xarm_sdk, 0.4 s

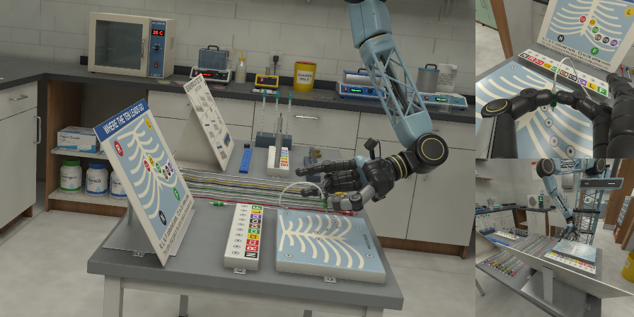R 499 -120 904, 90 15 -40, 22 -97 13, 3, tips 0 -15 158, 30 96 176, 0 11 161, -30 95 176. Camera 908 1138 1298, -15 -96 -24, -99 13 9
arm.set_servo_cartesian([499.3, -120.5, 903.6, 162.0, -65.2, 29.2])
arm.set_gripper_position(16)
arm.move_thumb(0.0, -15.2, 158.2)
arm.move_index(30.3, 95.6, 176.0)
arm.move_middle(0.0, 10.9, 160.8)
arm.move_ring(-30.3, 95.4, 176.0)

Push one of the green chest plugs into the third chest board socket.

arm.set_servo_cartesian([498.9, -120.8, 903.5, 162.1, -65.2, 29.1])
arm.set_gripper_position(0)
arm.move_thumb(0.0, 1.8, 146.3)
arm.move_index(30.3, 95.2, 176.2)
arm.move_middle(0.0, -15.6, 141.3)
arm.move_ring(-30.3, 95.6, 176.0)
